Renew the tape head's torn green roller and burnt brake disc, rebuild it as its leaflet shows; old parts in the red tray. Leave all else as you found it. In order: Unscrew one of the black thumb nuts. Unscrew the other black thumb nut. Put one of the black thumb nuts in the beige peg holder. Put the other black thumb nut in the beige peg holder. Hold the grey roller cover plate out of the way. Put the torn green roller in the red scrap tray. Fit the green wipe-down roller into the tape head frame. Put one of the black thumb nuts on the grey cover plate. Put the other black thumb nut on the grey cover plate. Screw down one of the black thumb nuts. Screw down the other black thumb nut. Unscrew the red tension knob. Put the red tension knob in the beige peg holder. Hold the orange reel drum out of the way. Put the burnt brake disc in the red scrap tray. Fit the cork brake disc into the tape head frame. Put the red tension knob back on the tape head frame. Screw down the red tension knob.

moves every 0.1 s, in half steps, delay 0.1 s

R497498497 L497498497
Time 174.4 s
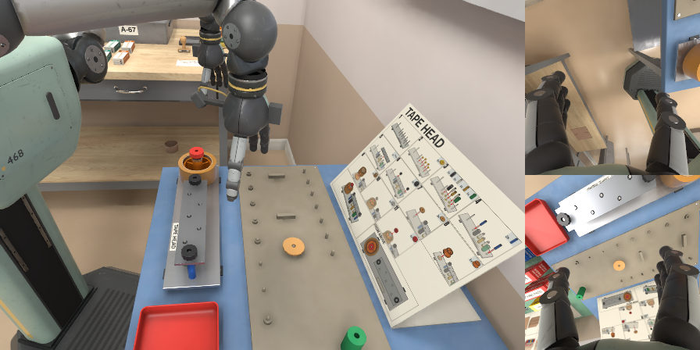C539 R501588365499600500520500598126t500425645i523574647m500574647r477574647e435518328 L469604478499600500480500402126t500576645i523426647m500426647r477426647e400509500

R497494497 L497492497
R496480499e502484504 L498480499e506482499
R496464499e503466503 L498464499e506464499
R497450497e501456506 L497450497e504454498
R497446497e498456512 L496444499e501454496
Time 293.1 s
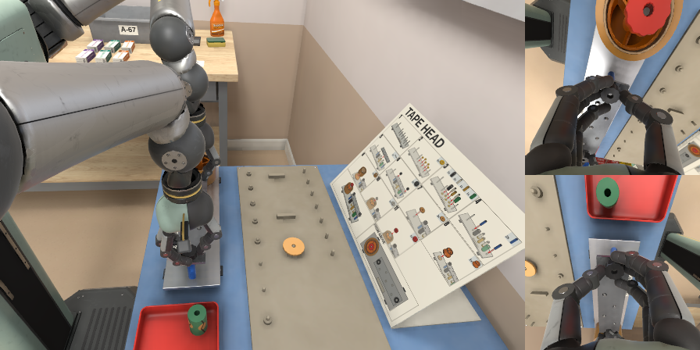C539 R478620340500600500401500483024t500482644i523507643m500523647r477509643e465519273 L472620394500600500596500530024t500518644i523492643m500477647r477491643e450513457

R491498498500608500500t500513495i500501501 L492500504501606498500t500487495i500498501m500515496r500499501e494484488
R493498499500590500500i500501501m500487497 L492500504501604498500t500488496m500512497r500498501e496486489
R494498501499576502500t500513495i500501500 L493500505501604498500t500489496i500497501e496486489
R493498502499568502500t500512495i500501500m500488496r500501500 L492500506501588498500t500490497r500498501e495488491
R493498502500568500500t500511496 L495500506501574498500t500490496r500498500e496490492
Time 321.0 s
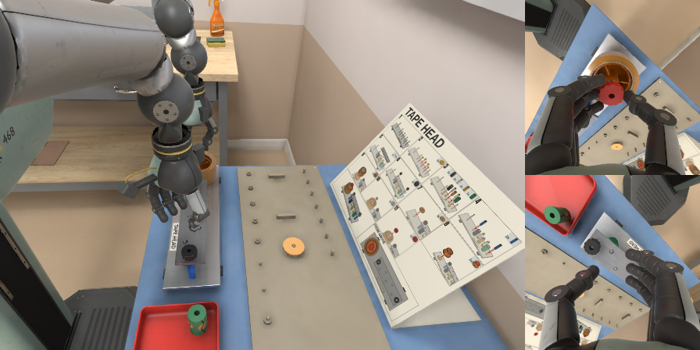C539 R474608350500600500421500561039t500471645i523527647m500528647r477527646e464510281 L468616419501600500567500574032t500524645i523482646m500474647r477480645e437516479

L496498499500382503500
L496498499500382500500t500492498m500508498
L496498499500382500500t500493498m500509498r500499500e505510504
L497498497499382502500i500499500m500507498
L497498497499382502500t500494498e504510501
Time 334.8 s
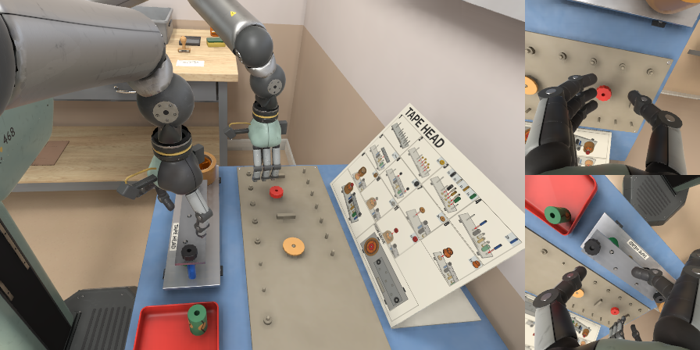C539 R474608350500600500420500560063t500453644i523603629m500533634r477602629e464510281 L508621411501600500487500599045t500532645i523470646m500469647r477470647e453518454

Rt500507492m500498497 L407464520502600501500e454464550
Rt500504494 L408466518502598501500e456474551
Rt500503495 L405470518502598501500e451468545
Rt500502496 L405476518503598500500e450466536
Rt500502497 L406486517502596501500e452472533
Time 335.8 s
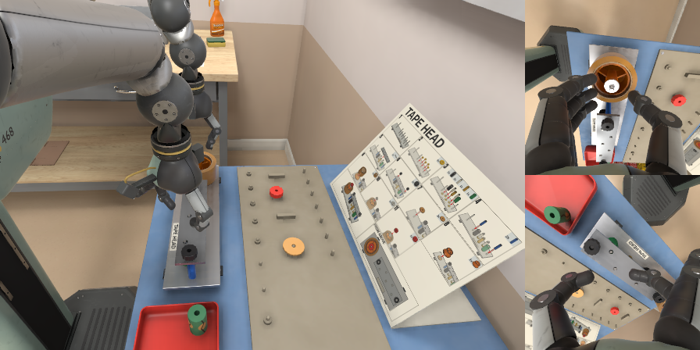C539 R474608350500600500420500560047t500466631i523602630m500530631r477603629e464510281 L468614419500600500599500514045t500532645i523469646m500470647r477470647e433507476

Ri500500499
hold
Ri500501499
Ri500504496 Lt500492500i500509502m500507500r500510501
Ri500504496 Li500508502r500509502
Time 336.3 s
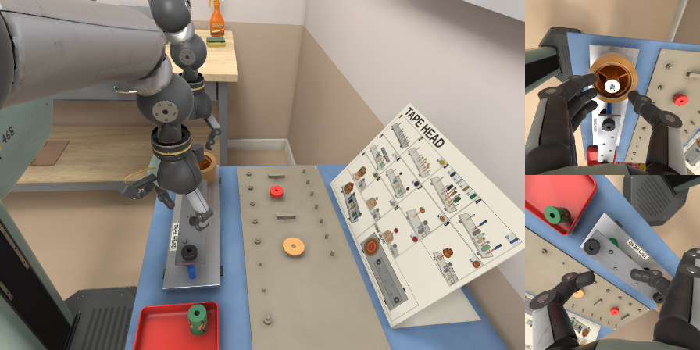C539 R474608350500600500420500560047t500467629i523599632m500532630r477602630e464510281 L467614419500600500599500514045t500532645i523469646m500470647r477470647e433507476

Li500509501r500510501
Ri500504497 Li500512500m500503500r500511500
Li500512499r500513498
Ri500503497 Li500511499
Ri500501499
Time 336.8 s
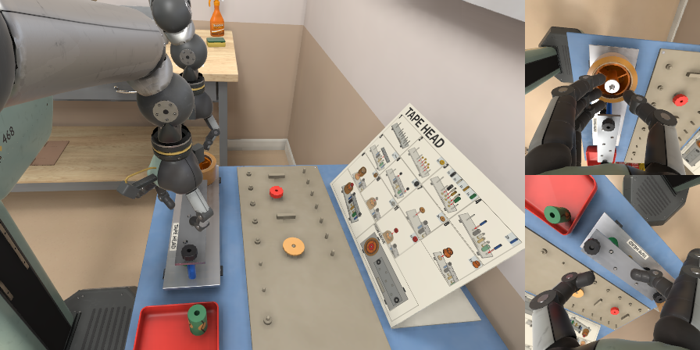C539 R474608350500600500420500560047t500467629i523602630m500532630r477602630e464510281 L468614419500600500599500514030t500525645i523483648m500477647r477484648e433507476

hold
hold
hold
L497516497499500504500
L498534496500500510500
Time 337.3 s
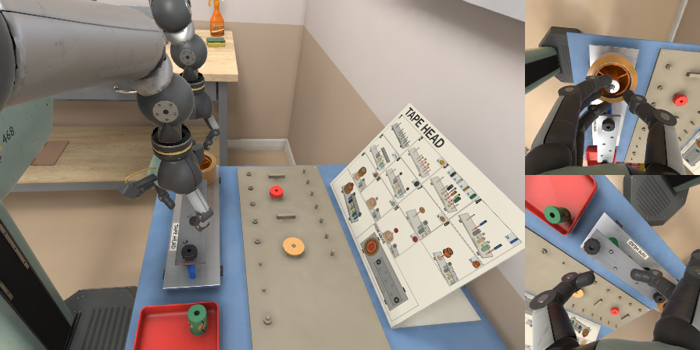C539 R474608350500600500420500560047t500467629i523603629m500532630r477602630e464510281 L468614419500600500599500514030t500525645i523490647m500477647r477490646e433507476

L500542497
L500542497500500503500
L497532497
L497520500
L497508500
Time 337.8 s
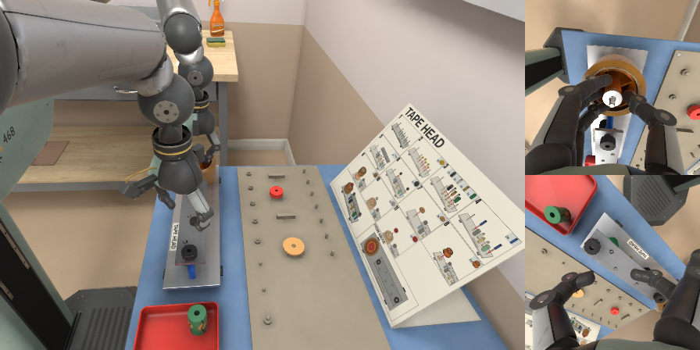C539 R474608350500600500420500560047t500467629i523603629m500532630r477602630e464510281 L467624418495600500599505514030t500525645i523490647m500477647r477490646e440513474

hold
hold
L500498500t500496500i500505500m500503500r500503500
L503498500t500495500i500506500m500505500r500505500
L503498500t500495500
L502500501t500495500i500503499m500501500r500504500
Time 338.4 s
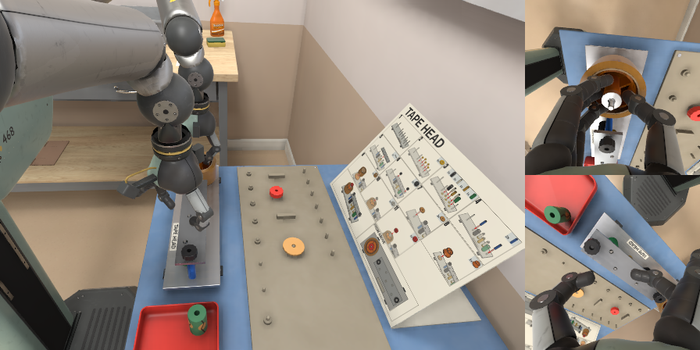C539 R474608350500600500420500560047t500467629i523603629m500532630r477602630e464510281 L468625419495600500599505514026t500522645i523493647m500479647r477492647e440514474

L502500501t500494500
Lt500497499i500503499m500503499r500501499
Lt500492497i500506498m500508498r500504498
Lt500486493i500509496m500513496r500507496
Lt500484493i500508496m500514496r500507497
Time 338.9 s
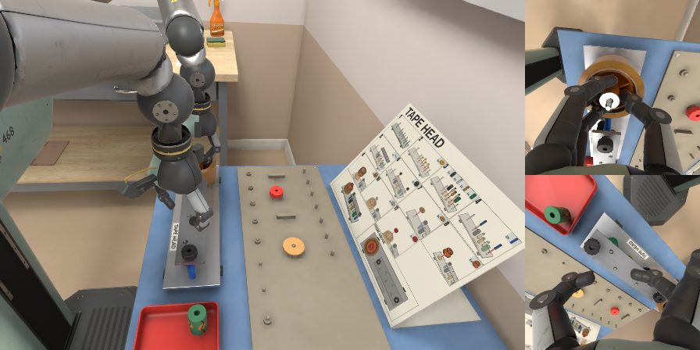C539 R474608350500600500420500560047t500467629i523603629m500532630r477602630e464510281 L469625419495600500599505514022t500518645i523498646m500478647r477497646e440514473

Li500506497m500515495r500506497
Lr500503499
Lt500490496i500500501m500515496r500501500
L496496499t500496498i500496502m500512497r500497502
L496482499t500497499m500511497r500496502
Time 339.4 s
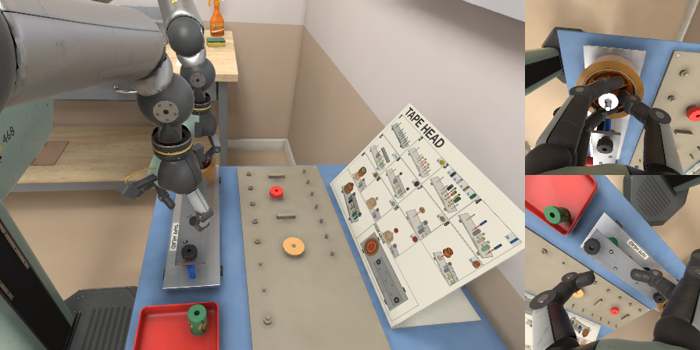C539 R474608350500600500420500560047t500467629i523603629m500532630r477602630e464510281 L469625419495600500599505514020t500515644i523506643m500477647r477504643e441514473

L498464499
L498444499t500493498i500499501r500499501
L498432499t500490497i500501500m500511497r500501500e472464500
L497428500t500488495i500502499m500512496r500502499e470462499
L498430499t500487495i500503499m500513496r500503499e470466499
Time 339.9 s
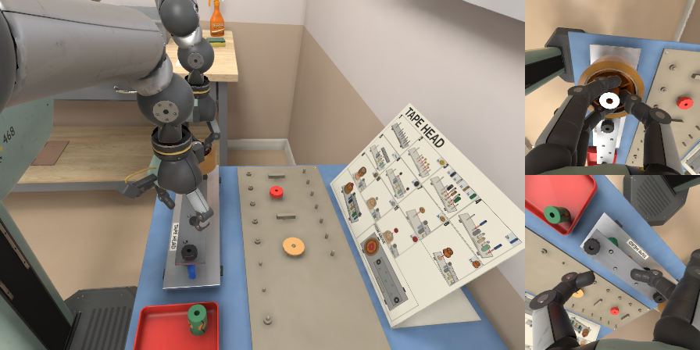C539 R474608350500600500420500560047t500467629i523603629m500532630r477602630e464510281 L468613419495600500599505514021t500517645i523503644m500478647r477501645e436508474

L498430499t500486494i500503498m500515495r500503498e473470499
L500432500i500503499m500516495e474470497
L500432500t500486494i500503499m500518495r500503499e474470494
L506438502m500518494
L535468508m500519494
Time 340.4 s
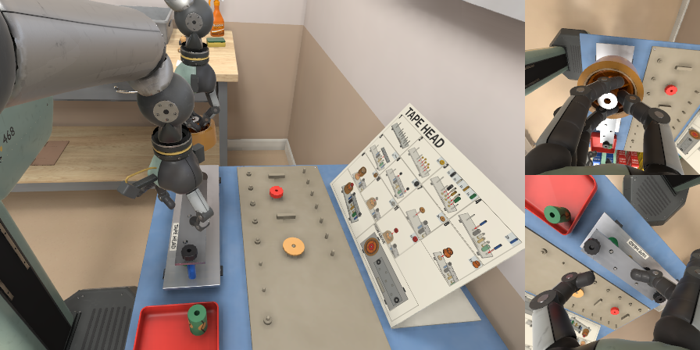C539 R474608350500600500420500560047t500467629i523603629m500532630r477602630e464510281 L469595419495600500599505514020t500514644i523507643m500476648r477505643e427499474

R497498503 L568504514
R498502524 L588532522
R495504550 L592544523e553526466
R490504579 L592550523e558540470
R488502601 L589552524t500488495i500501500m500521493e561554475
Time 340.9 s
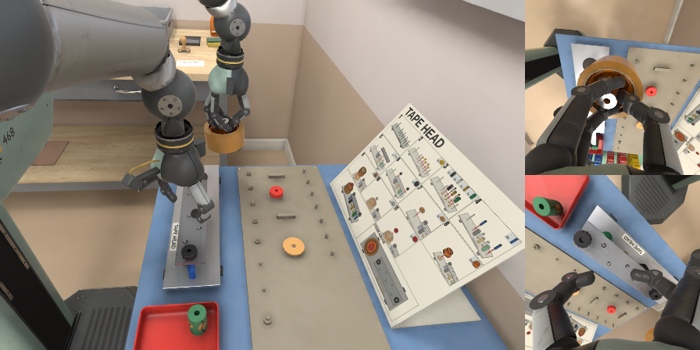C539 R473609357500600500420500560047t500467629i523603629m500532630r477602630e466510286 L489600424494600500599506514020t500514644i523508642m500476648r477506643e435502468

R486502610 L586554524e560558471
R486504610 L585556523e558564470
R487504608 L584558520
R487504608 L577560516
R487506608 L555554511
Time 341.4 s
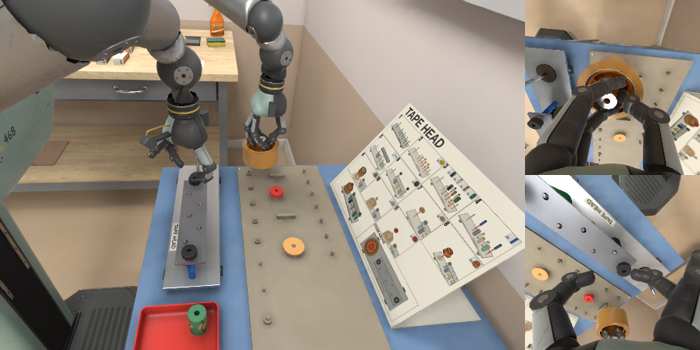C539 R470610387500600499420500560047t500467629i523603629m500532630r477602630e470510314 L513616430494600500599506514020t500514644i523508642m500476648r477506643e450517460

R487508605e485514601 L529544506e527552486
R485512607e478516603 L510524503
R488522601e477526598
R491554565e492544571 L497496497
R496582527e507556542
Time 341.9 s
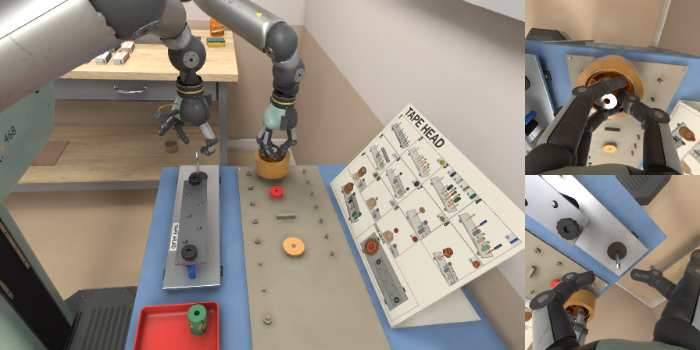C539 R467615416500600499420500560047t500467629i523603629m500532630r477602630e465515343 L519624432495600500599505514020t500514644i523508642m500476648r477506643e456527456

R502580504e513550519 L499496494500500500500
R503560497
R498532496
L496496499
hold
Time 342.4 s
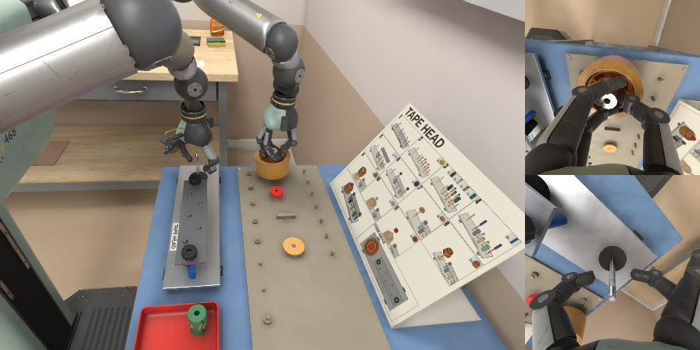C539 R467631417500600500420500560047t500467629i523603629m500532630r477602630e467526350 L520624432495600500599505514020t500514644i523508642m500476648r477506643e456527456

hold
hold
hold
R498498496 L498496496
R498498493 L497496495
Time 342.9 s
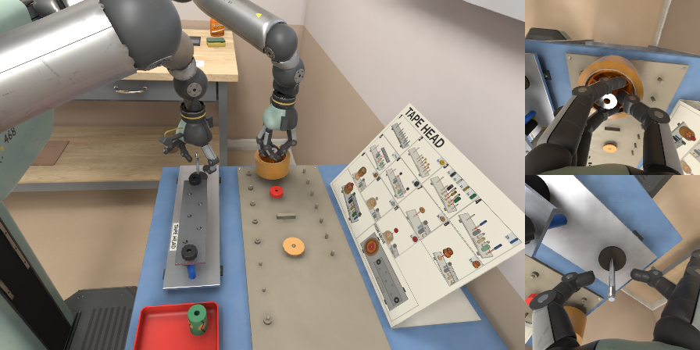C539 R467631417500600500420500560047t500467629i523603629m500532630r477602630e467526350 L520624432495600500599505514020t500514644i523508642m500476648r477506643e456527456

hold
hold
Lt500489496m500522492
hold
R497508500
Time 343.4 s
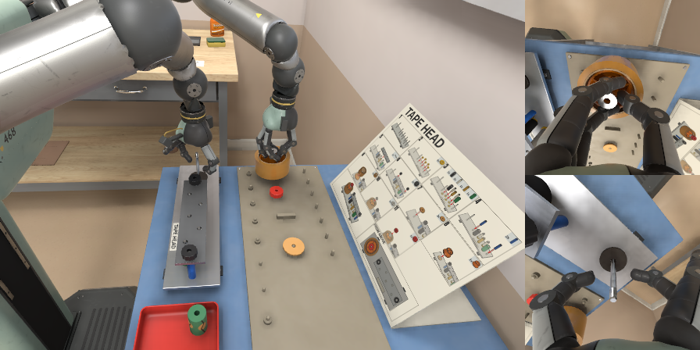C539 R467631417500600500420500560047t500467629i523603629m500532630r477602630e467526349 L519624431495600500599505514020t500514644i523508642m500476648r477506643e456527456

R499526502503502503500
R500540503
R500542500503500503500
R498534499503498503500
R500520497503500503500
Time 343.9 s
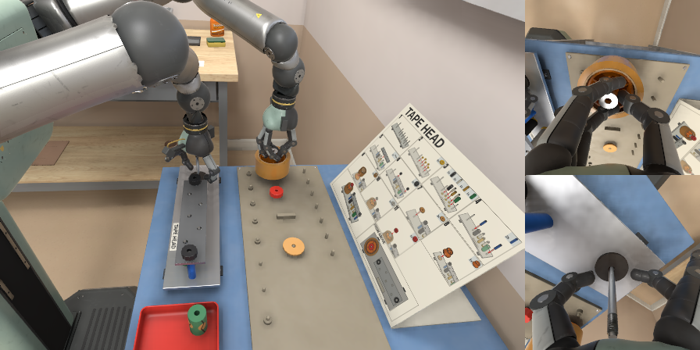C539 R467640418498600501420498561047t500467629i523603629m500532630r477602630e469531350 L520624431495600500599505514020t500515645i523508642m500477648r477506643e456527456

R497510497
hold
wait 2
Rt500505501m500497500
R497500497t500507501m500495500
hold
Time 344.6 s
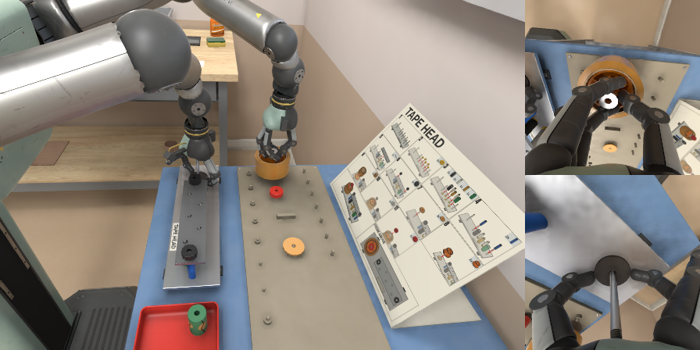C539 R468642418498600502421497561045t500468628i523603629m500531630r477602630e469534350 L519624431495600500599505514020t500515645i523508642m500477648r477506643e456527456

R496500499t500501500i500499501m500498499
Rt500502499i500496503m500495498r500499501
R496500499i500494505m500494498r500496504
Rt500503499i500494505r500494505
Ri500494505r500493505
Ri500494505r500494504
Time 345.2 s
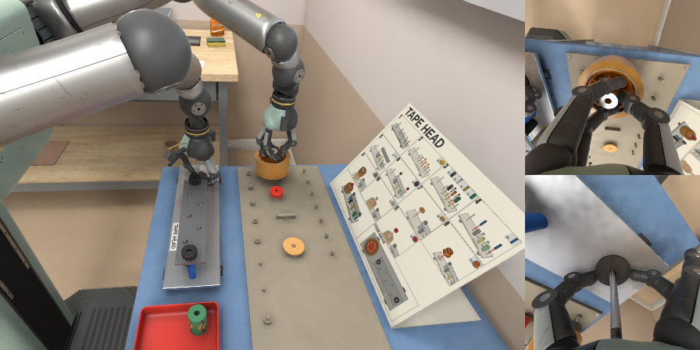C539 R468641418497600502421496561042t500470629i523597633m500530630r477597634e469533349 L519624431495600500599505514020t500515645i523508642m500477648r477506643e456527456

Ri500493505r500494504
Ri500494504r500493504
R497496497r500493504
R497494497i500497502r500493504
R497482497t500504499i500496502
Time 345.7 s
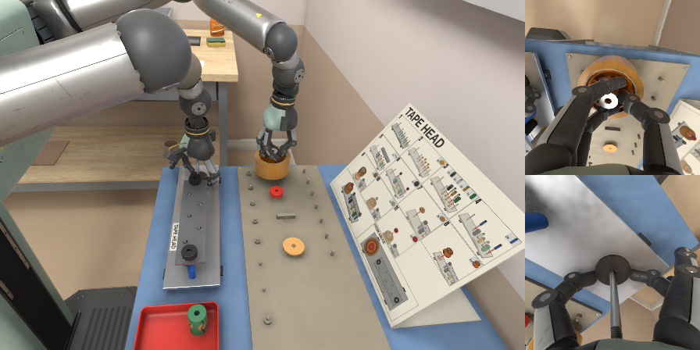C539 R468641418497600503421496561042t500470629i523590639m500529630r477588639e470533349 L519624431495600500599505514020t500515645i523508642m500477648r477506643e456527456

R497466497
R497448497i500496502m500494499r500497502
R497434497i500495502r500496502
R497426497
R497426497
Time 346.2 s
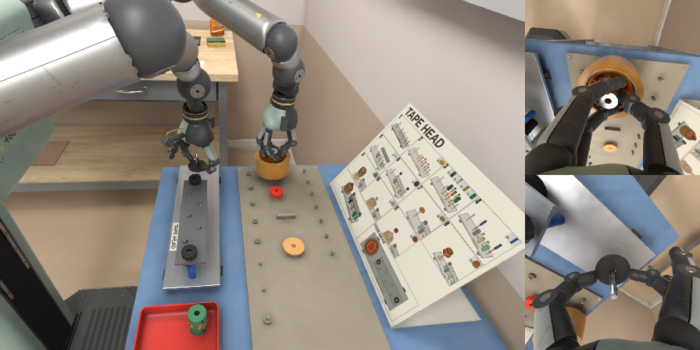C539 R468629418497600503421496561041t500470629i523583642m500529631r477582643e469527347 L519624431495600500599505514020t500515645i523508642m500477648r477506643e456527456

R496426499i500498501
R497424497e484456492
R499424494500500503500e483456486
R503422487
R516440461502500501500
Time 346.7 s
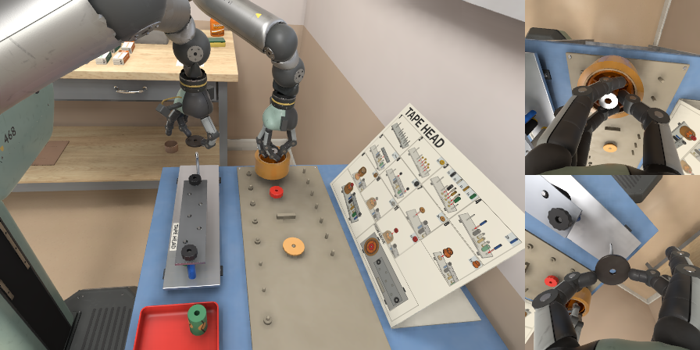C539 R468609417496600503421495561041t500470629i523580644m500529631r477581644e465515343 L519624431495600499599505514020t500515645i523508642m500477648r477506643e456527456

R536468424503500503500
R548494397502500504500
R550508388502500504500
R543514390e518504401
R534516391500500503500e511504404
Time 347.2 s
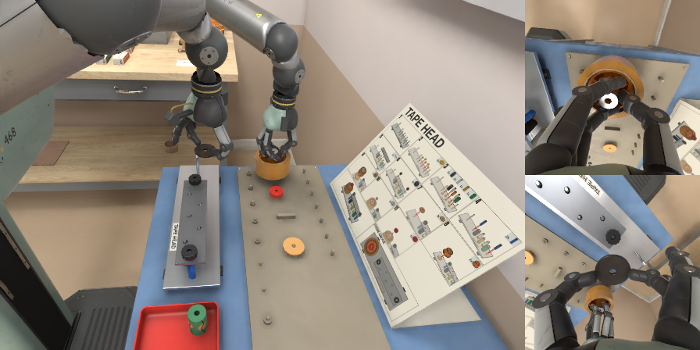C539 R479604395494600505421492560041t500470629i523580644m500529631r477581644e469512322 L520624431495600500599505514020t500515645i523508642m500477648r477506643e456527456

R527518391500500503500e506508404
R523520392503500503500e501514403
R517518390e494514402
R508518388500502503500e487514405
R500518386500502503500e480516404
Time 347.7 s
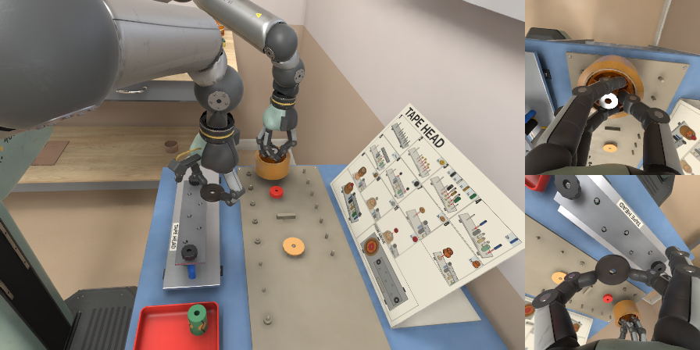C539 R486610365492599507421489560041t500470629i523580644m500529631r477581644e470514294 L520624431495600500599505514020t500515645i523508642m500477648r477506643e456527456

R493518388500500503500e473518403 Lm500522491r500501500
R486518388500500503500e466520403
R478518387502500504500e457522403
R471520386e451526406
R467526385500500503500e445534406
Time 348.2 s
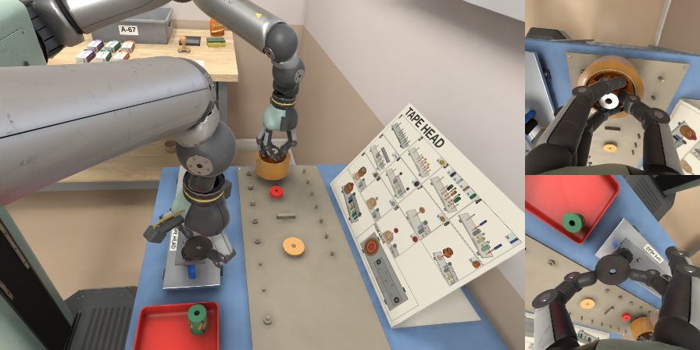C539 R483615334489599509422485560041t500470629i523580644m500529631r477581644e461519266 L519624431495600500599505514020t500516645i523508642m500478647r477507643e456527456

R465538391500500503500e446544415
R466552403500500503500e450546428
R471560425500500503500
R483558455 L499498502
R492542481
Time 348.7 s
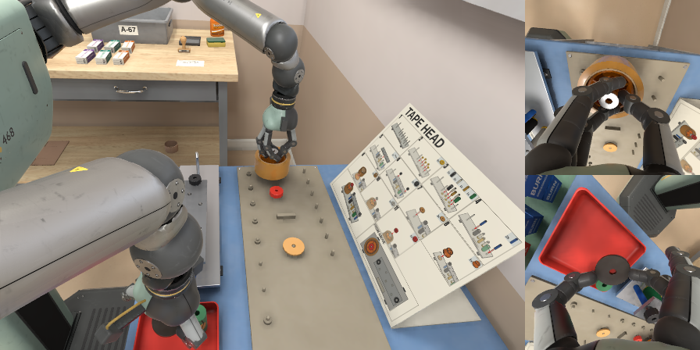C539 R475628309486598511422482560041t500470629i523580644m500529631r477581644e446530244 L519624431495600500599505514020t500516645i523508642m500478647r477507643e456527456

R495518496
R499502502500500500500
hold
hold
R499516502
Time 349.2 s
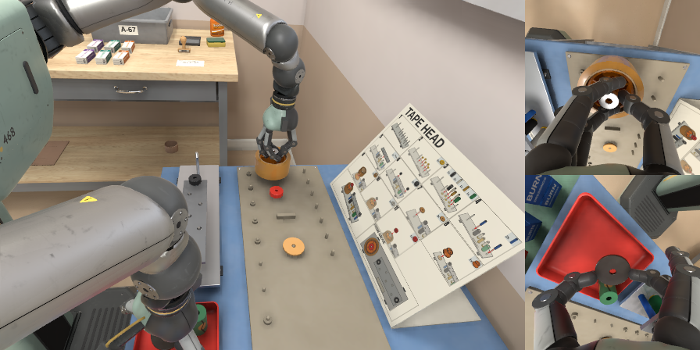C539 R474632308486598511422482560041t500470629i523580644m500529631r477581644e445534243 L520624431495600500599505514020t500516645i523508642m500478647r477507643e456527456

R500534503e516528505
R500542503e517538504
R499540502e513530503
R497528500
R496516502
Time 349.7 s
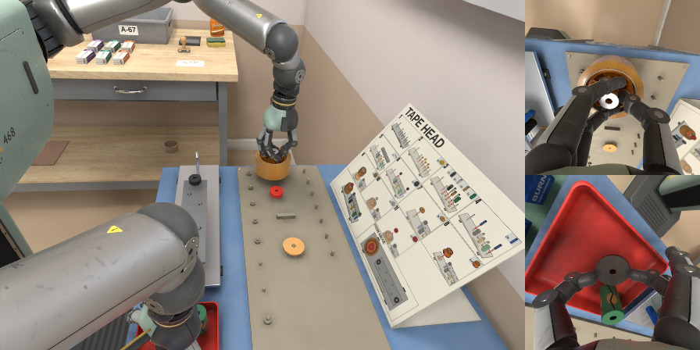C539 R475642308486598511422482560041t500470629i523580644m500529631r477581644e448540243 L520624431495600500599505514020t500516645i523508642m500478647r477507643e456527456

R496506502
hold
hold
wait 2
R497498503
R496498505
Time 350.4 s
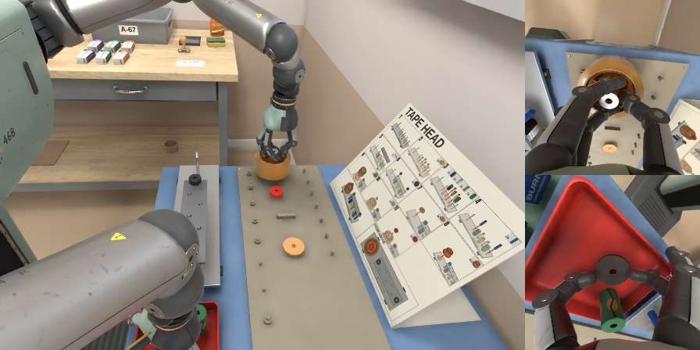C539 R475643308486598511422482560041t500470629i523580644m500529631r477581643e448541243 L520624431495600500599505514020t500516645i523508642m500478647r477507643e456527456

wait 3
Rt500503499m500497499
Rt500501500m500499500
Rt500499500m500501500
hold
Rt500498500m500502500
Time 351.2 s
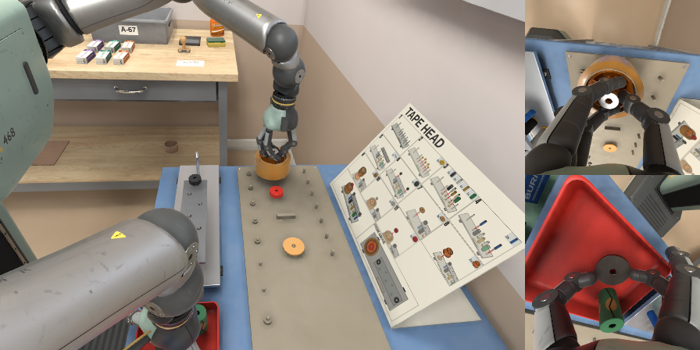C539 R474643308486598511422482560042t500470629i523580644m500529631r477581644e449541243 L520624431495600500599505514020t500516645i523508642m500478647r477507643e456527456

Rt500495501i500509495m500504501r500509495
Rt500494504i500516491m500505504r500515491
R499496502i500516490r500516490
R499486502i500513491r500513491
R497474500i500508493r500509493
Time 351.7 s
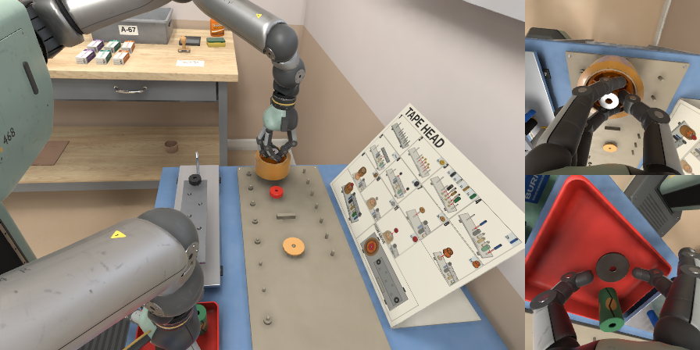C539 R475643308486598511422482560053t500464632i523595635m500535635r477595635e449541243 L520624431495600500599505514020t500516645i523508642m500478647r477507643e456527456

R497462500i500506495
R497452503
R505432509497500497500
R516416521495500496500r500501499
R535420539495500496500e530448540
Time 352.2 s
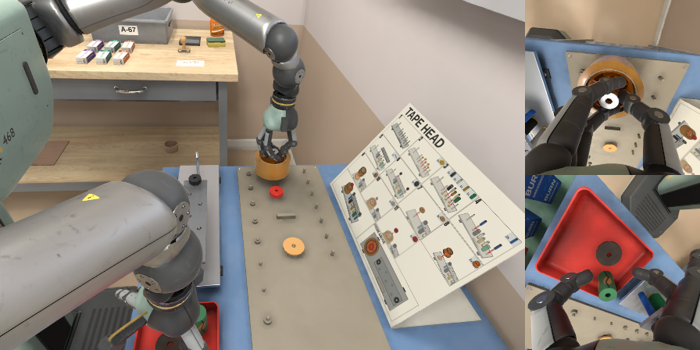C539 R476629309488599510422484560054t500464633i523602629m500535635r477602630e447537243 L520624431495600500599505514020t500516645i523508642m500478647r477507643e456527456

R551438554497500497500e546448558
R561458565497500497500e556458571
R567474570497500495500
R570490572497500495500
R570496572497500495500
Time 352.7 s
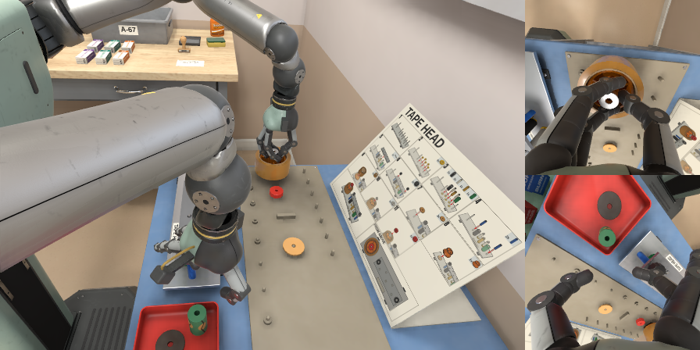C539 R492617325491599507421489561054t500464633i523602629m500535635r477602629e458525258 L520624431495600500599505514020t500516645i523508642m500478647r477507643e456527456

R570500572497500495500
R570500572497500495500
R570500572497500495500e540496600
R570502572498500493500e535498603
R570506570498498493500
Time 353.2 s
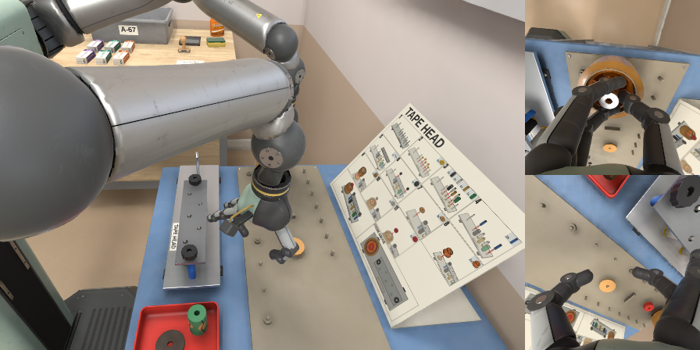C539 R512618345494600503421493561054t500464633i523602629m500535635r477602629e471523283 L520624431495600500599505514020t500516645i523508642m500478647r477507643e456527456

R568514568497498495500
R563530565497500495500
R554544557498500493500
R535548536498500493500
R516544515
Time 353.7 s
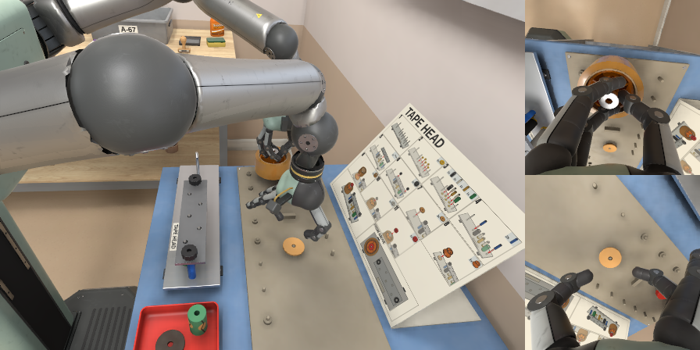C539 R529626363498600501420498560054t500464633i523602629m500535635r477602629e478529310 L520624431495600500599505514020t500516645i523508642m500478647r477507643e456527456

R505528504
R500508497
hold
hold
hold
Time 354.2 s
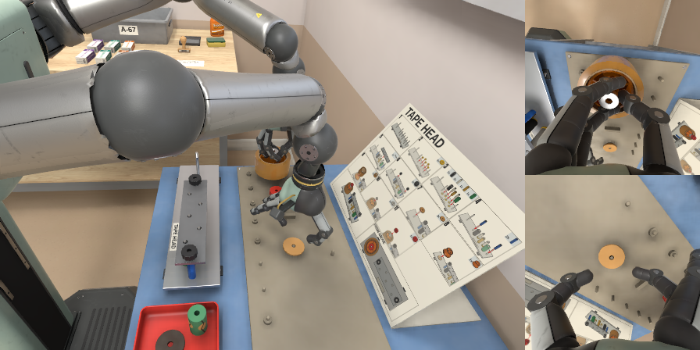C539 R531631364499600500420499560054t500464633i523602629m500535635r477602629e479533314 L520624431495600500599505514020t500516645i523508642m500478647r477507643e456527456

hold
R497498497
hold
R497498497
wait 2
Rt500498502i500499501m500502501r500499501
Rt500489508i500492506m500510507r500492506
Rt500476513i500482513m500524512r500482513
Rt500469511i500476515m500533510r500476515
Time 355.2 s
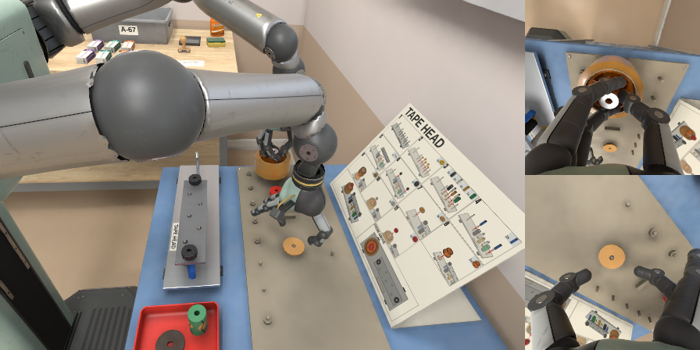C539 R531631363500600500420500560065t500458637i523598632m500541639r477599632e479533314 L520624431495600500599505514020t500516645i523508642m500478647r477507643e456527456

Rt500471505i500479512m500528505r500478512
Rr500486507
Rt500490499
Ri500497501
hold
R497500497t500504500i500496500m500497500r500496500
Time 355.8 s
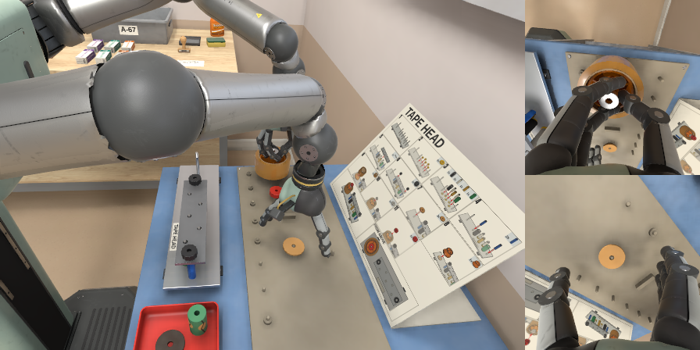C539 R531631363500600500420500560126t500424645i523574647m500574647r477574647e479533314 L520624431495600500599505514020t500516645i523508642m500478647r477507643e456527456

R497504497t500508500i500493500m500493500r500493500
R498508499t500510500i500491500m500491500r500490500
R497508500t500510499i500490499m500490499r500490499
R497508500t500509499i500489499m500490499r500490499
R496508499t500507500i500489500m500489500r500490500
